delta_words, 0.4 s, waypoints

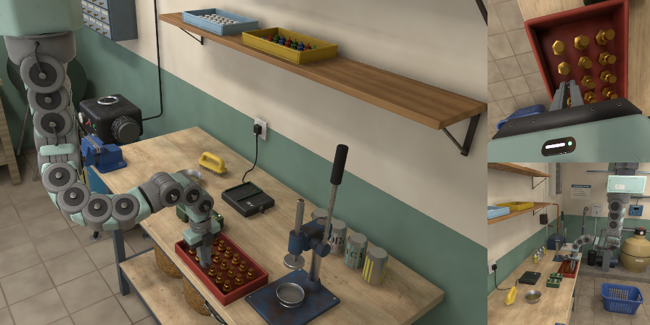R -93 993 1115, 8 100 6, 80 -10 60, 10. Base. Camera 1906, 2 49 87, 100 -3 0

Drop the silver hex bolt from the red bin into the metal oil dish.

R left 5 up 113 away 8 tipaway 0 close 10 B500500500
